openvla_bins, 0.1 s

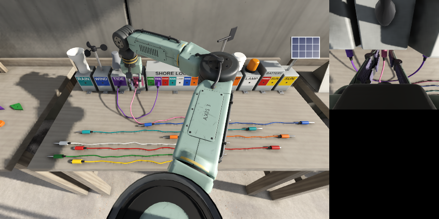R -145 -128 743, 0 55 83, 100 0 0, 26. Base. Head 0 50. Camera 563, 0 -64 -77

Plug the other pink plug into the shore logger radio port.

128 127 124 128 128 128 55 128 128 128 128 128
